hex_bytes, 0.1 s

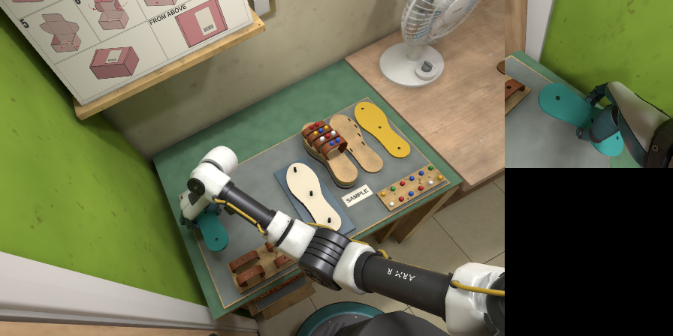R -275 810 291, -1 100 0, -90 -1 -44, 54, tips 15 11 125, 23 79 125, 6 81 126, -10 41 56, -22 42 51. Base. Camera 896, -15 87 47, 99 17 0

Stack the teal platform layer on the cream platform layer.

8517057BF8008008009978017F180080080080080280D800800800800800800800800800800
